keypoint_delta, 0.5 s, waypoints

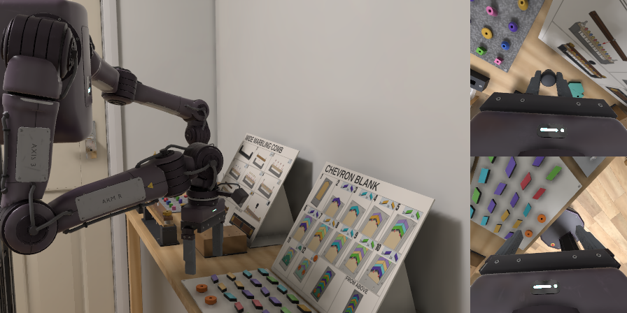R -68 419 1185, 0 100 0, -42 0 -91, 110. L -124 462 1908, 0 100 0, 77 0 -64, 30. Base. Camera 531, 0 17 99, 100 1 0

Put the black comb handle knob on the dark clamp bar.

R500500500 L473463462480500532517500463 B500500500
